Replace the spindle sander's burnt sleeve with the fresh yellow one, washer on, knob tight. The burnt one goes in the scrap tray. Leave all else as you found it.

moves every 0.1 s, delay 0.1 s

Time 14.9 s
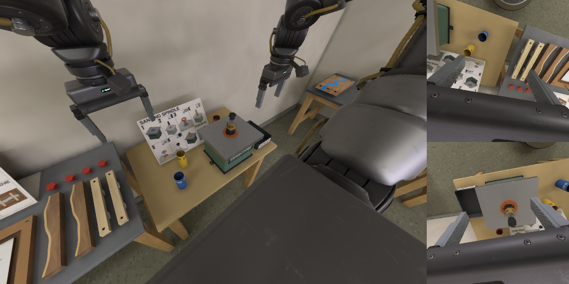C549 R551577370500600500423500437110e589484324 L444562316500600500422500437110e432475248

hold
B503500494
B510500479
B517499460
R501501502 L500501503 B523499448
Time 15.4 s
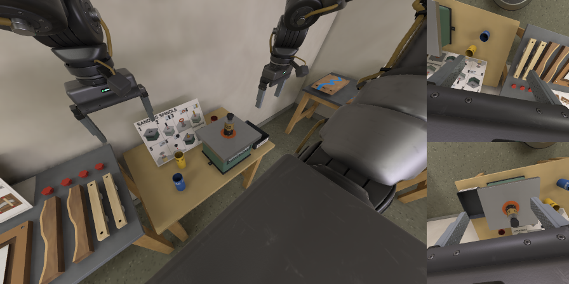C549 R552576370500600500423500437110e588484325 L444562317500600500422500437110e432475247

B523499449
B519499459
B511500476
hold
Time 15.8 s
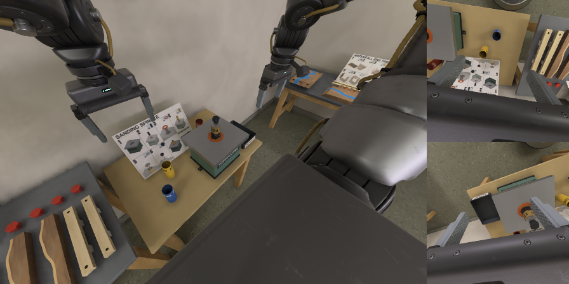C549 R552577370500600499423500437110e589484322 L444562316500600499422500437110e432475247

R498497495 L499498494
hold
hold
hold
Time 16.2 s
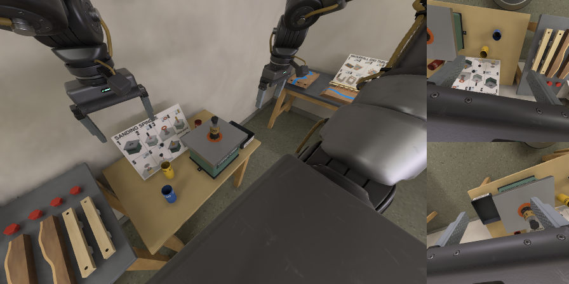C549 R551577370500600500423500437110e589484324 L444562317500600500422500437110e432475249

hold
hold
hold
hold
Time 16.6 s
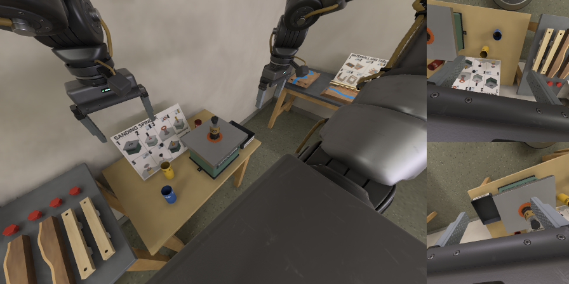C549 R551577370500600500423500437110e589484324 L444562316500600500422500437110e432475248

hold
L498500497500498500500
L497500492500495500500
L494500482500491500500
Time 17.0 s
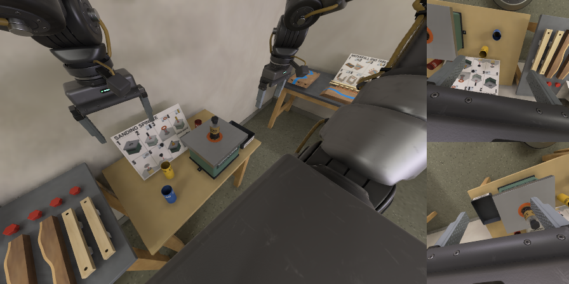C549 R551577370500600500423500437110e589484323 L443562315500600500425500434110e431474247

L491500473500487500500
L488499467500484500500
L486499466500482500500
L488500468500482500500e472495478
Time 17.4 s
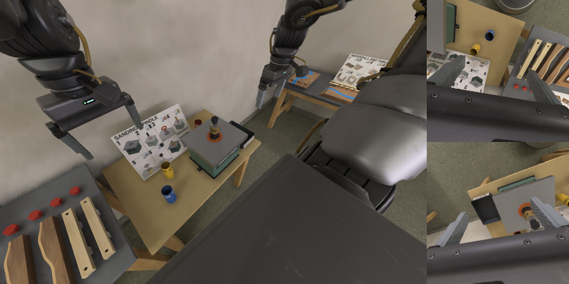C549 R551577370500600500423500437110e589484324 L439562303500600500441500419110e423470239

L489500472500484500500e473498482
L492500479499489500500e481499486
L495500486499493500500
L498500493
